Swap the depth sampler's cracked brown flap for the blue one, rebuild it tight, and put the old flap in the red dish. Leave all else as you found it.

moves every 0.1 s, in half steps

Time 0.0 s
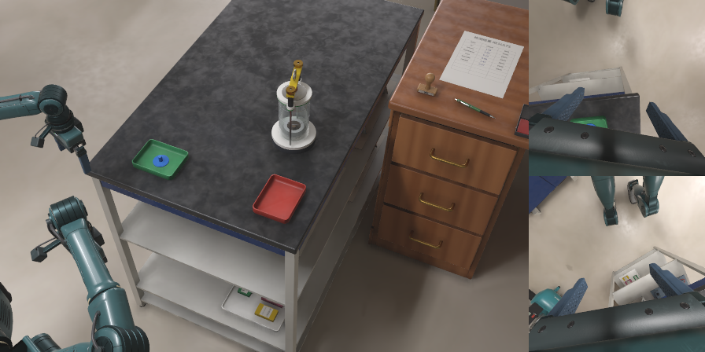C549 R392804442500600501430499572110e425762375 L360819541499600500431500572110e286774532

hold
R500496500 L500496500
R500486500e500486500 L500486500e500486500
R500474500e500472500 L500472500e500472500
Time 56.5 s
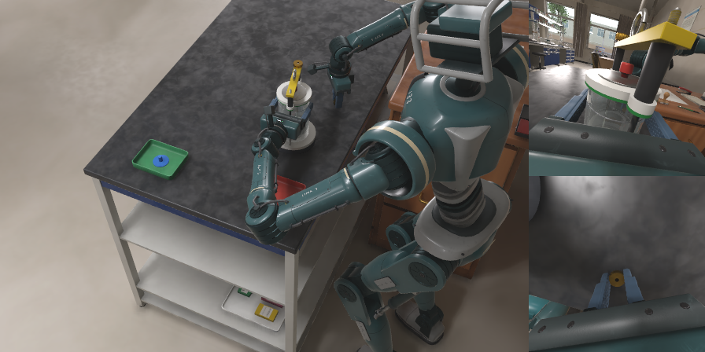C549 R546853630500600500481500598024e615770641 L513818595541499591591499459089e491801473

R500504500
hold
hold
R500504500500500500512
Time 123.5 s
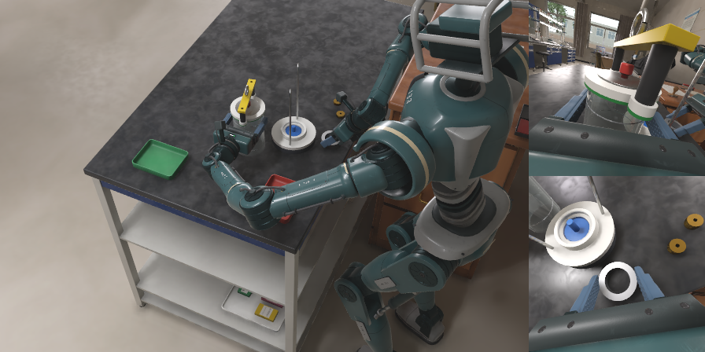C549 R537849589453581535560500580061e600785632 L479826589543499590590499457089e487795479

R498466501
R498454501
R494450499500492500500
R484450500500482500500
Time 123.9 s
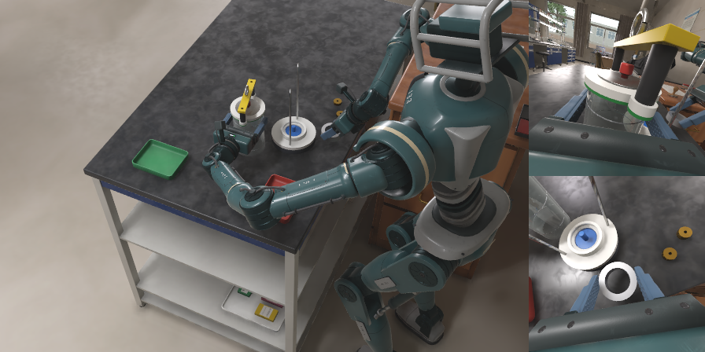C549 R537840589452581534558500582061e601780634 L479826589543499590590499457089e487795479

R469452497500466500500
R453460496500456500500e513454513
R442474501500468500500e497466502
R438488506500484500500e484484493
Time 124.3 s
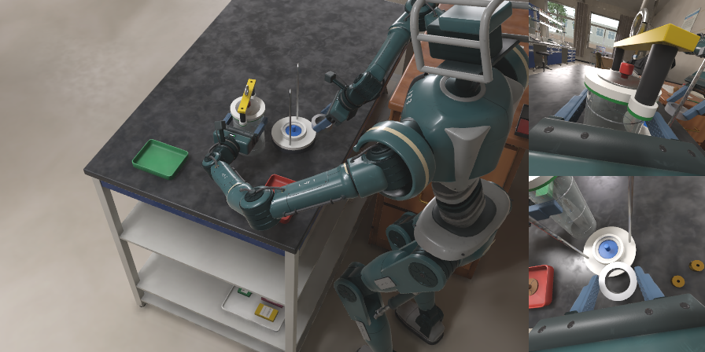C549 R527832589445581521535500594061e602771636 L479826589543499590590499457089e487795479

R442496508e477494488
R448498508
R465498505
R483498504
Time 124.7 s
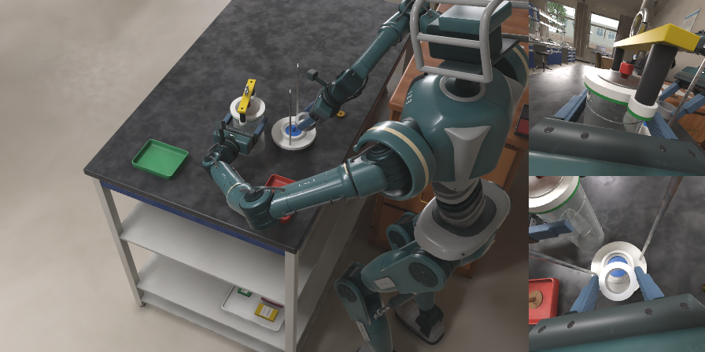C549 R516831590445581519533500595061e597771633 L479826589543499590590499457089e487795479

R494500502
hold
hold
R500500500500498500500
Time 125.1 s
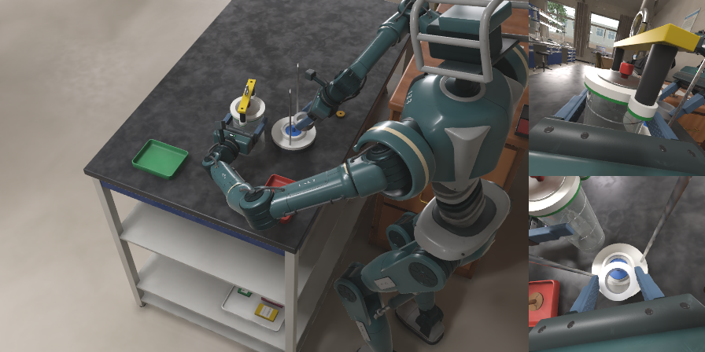C549 R515831590444581519533500595061e597771633 L479826589543499590590499457089e487795479

hold
hold
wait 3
R497500502
R491504505
